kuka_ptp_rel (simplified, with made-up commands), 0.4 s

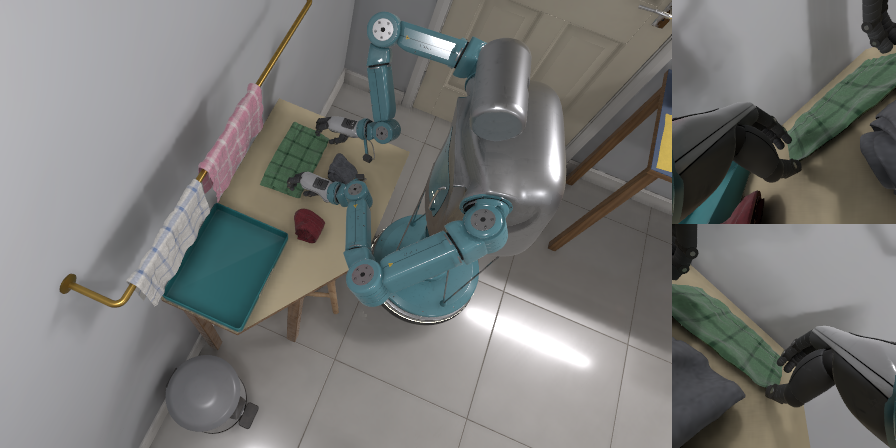R joints 102 19 -137 123 -163 98 -38, 490 -149 833, 42 -11 -90, 87 -23 44, 34, tips 15 22 125, 21 71 125, 4 71 125. L joints 74 32 -99 112 -5 -67 92, 538 51 830, 42 -11 -90, -87 23 -44, 29, tips 15 -25 124, 21 -68 125, 4 -69 125. Torso joints 258. Base. Camera 464 761 2213, -3 -41 -91, -99 -14 10

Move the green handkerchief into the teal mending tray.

R: PTP_REL {A1 -1.57, A2 6.19, A3 11.25, A4 -1.31, A5 8.67, A6 -0.23, A7 9.81}
R: GRIP(36.0)
L: PTP_REL {A1 4.10, A2 3.47, A3 -1.17, A4 1.63, A5 4.05, A6 8.33, A7 -6.21}
L: GRIP(30.1)
